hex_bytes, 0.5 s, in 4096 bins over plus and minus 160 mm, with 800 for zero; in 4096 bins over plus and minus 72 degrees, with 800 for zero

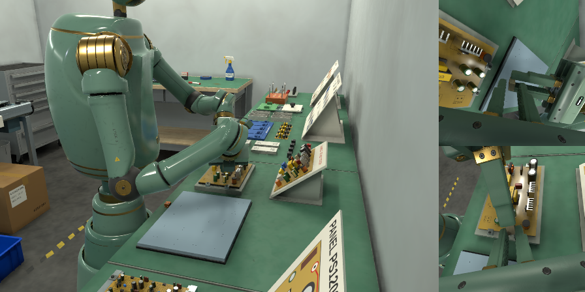R 21 414 1006, -4 71 70, 100 0 5, 12. L 19 397 1036, 3 71 -71, 3 -71 -71, 20. Base. Camera 1306, 0 32 95, 100 0 0

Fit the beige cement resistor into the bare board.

800800800800800800EAE8007FF86B800800800D20800800800
